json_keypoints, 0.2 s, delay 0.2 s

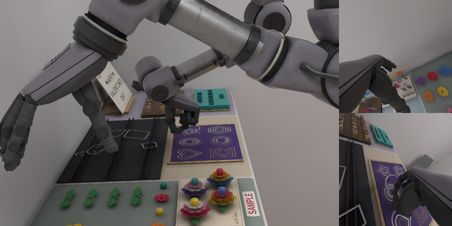R 156 -415 35, 0 0 -100, -83 -56 0, 0, tips 15 40 108, 21 52 109, 5 44 64, -12 42 57, -28 39 52. L 394 282 283, 0 0 -100, -100 0 0, 96, tips 15 12 123, 26 -105 124, 5 -106 125, -16 -106 122, -40 -102 103. Base. Camera 315 870 500, -9 -95 -30, -99 12 -7
{"right": {"points": [156.3, -414.2, 154.5, 164.6, -409.1, 34.5, 148.0, -420.3, 34.5], "thumb": [15.4, 39.5, 108.0], "index": [21.3, 52.0, 109.4], "middle": [5.0, 44.4, 64.3], "ring": [-11.6, 41.7, 57.3], "little": [-27.6, 39.3, 51.8]}, "left": {"points": [393.9, 281.5, 402.9, 335.9, 281.5, 282.9, 451.9, 281.7, 282.9], "thumb": [15.0, 12.0, 123.1], "index": [25.9, -105.4, 124.4], "middle": [5.0, -106.2, 125.3], "ring": [-16.1, -106.4, 121.7], "little": [-39.7, -102.0, 103.2]}, "base": [0.0, 0.0, 0.000]}

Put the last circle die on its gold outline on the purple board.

{"right": {"points": [156.0, -402.8, 146.9, 164.0, -396.7, 26.9, 147.5, -407.9, 26.9], "thumb": [16.3, 43.5, 106.1], "index": [21.3, 48.8, 107.4], "middle": [5.0, 44.5, 64.3], "ring": [-11.5, 41.3, 57.6], "little": [-27.2, 39.0, 52.0]}, "left": {"points": [393.8, 281.4, 402.8, 335.7, 281.3, 282.8, 451.7, 281.5, 282.8]}, "base": [0.0, -0.1, 0.000]}
